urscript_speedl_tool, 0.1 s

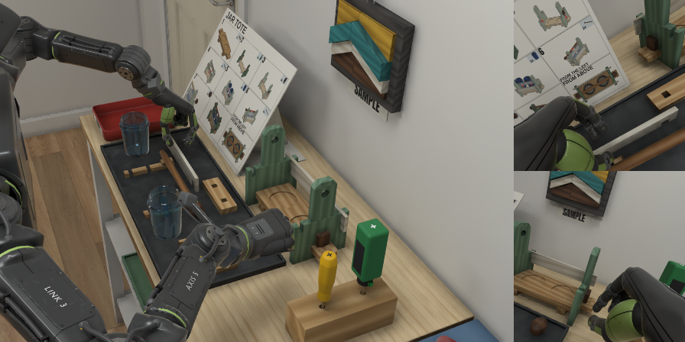R 43 785 899, 17 83 53, 82 -42 39, 0, tips 15 37 124, 16 57 125, 6 43 74, -10 40 66, -21 39 60. L -176 841 1324, -3 98 -20, -90 -11 -41, 25, tips 15 -27 124, 24 -67 126, 6 -66 125, -10 -40 66, -21 -39 60. Base. Camera 916, 1 57 82, 100 -2 0

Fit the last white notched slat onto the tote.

speedl(in_tool([0.000, 0.000, 0.000, 0.00, 0.00, 0.00]), a=5) # right
rq_move(255) # right
set_thumb([0.000, 0.000, 0.000]) # right
set_index([0.000, 0.000, 0.000]) # right
set_middle([0.000, 0.000, 0.000]) # right
set_ring([0.000, 0.000, 0.000]) # right
set_little([0.000, 0.000, 0.000]) # right
speedl(in_tool([-0.005, -0.004, 0.025, 0.00, 0.00, 0.00]), a=5) # left
rq_move(190) # left
set_thumb([0.000, 0.000, 0.000]) # left
set_index([0.000, 0.000, 0.000]) # left
set_middle([0.000, 0.000, 0.000]) # left
set_ring([0.000, 0.000, 0.000]) # left
set_little([0.000, 0.000, 0.000]) # left
set_base([0.000, 0.000, 0.00])
